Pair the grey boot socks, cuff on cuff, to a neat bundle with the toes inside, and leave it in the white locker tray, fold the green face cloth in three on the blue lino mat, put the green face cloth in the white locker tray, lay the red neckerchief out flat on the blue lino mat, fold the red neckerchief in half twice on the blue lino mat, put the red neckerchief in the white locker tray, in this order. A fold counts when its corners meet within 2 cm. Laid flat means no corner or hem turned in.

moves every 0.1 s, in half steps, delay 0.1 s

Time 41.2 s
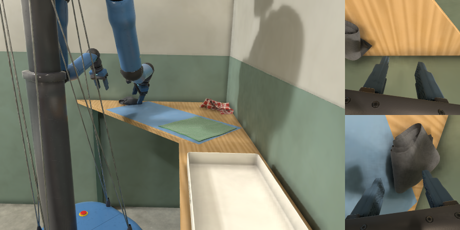C516 R447600679468582547454443568068e456541571 L395586688511591541404500527047e366551590

R492518510
R497506503502500500486
R495506505
R492510510500500502474
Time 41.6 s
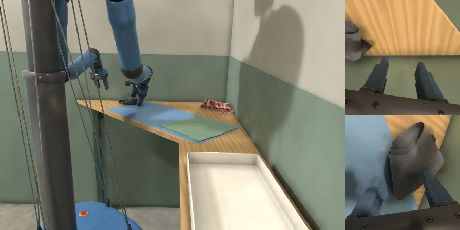C516 R446603680468582548454443568066e456540574 L395586688511591541404500527047e366551590

R493512514
R494510511500500500484
R493508508
R492508512500500500490
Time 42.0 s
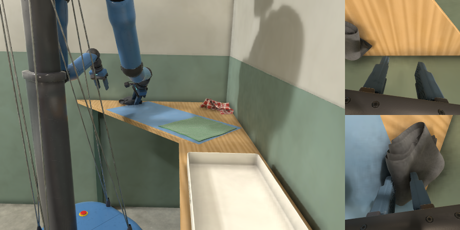C516 R445605682468582547454443568029e456538577 L395586688511591541404500527047e366551590

R492508512500500500490
R492510510500500500496
R495508505
R497508503500500500490
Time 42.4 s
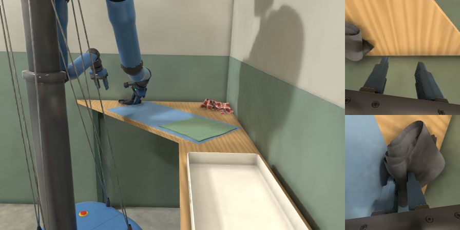C516 R443606685468582547454443568020e455536580 L395586688511591541404500527047e366551590

R497508503500500500490 L500502502
R498508500500500500492
R499508496498498500493
R499508496498498500494
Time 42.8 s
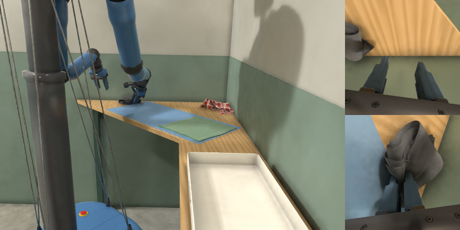C516 R443606685468581548454442567013e455536581 L395586688511591541404500527047e366551590

R499510496498500498494
R498500498498500498494
R495480503
R491466506
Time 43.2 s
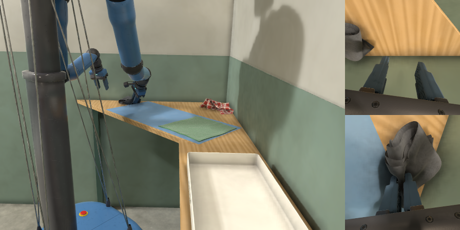C516 R443605686467581548454442567011e455536581 L395586688511591541404500527047e366551590

R490458510
R494464510
hold
R500496500
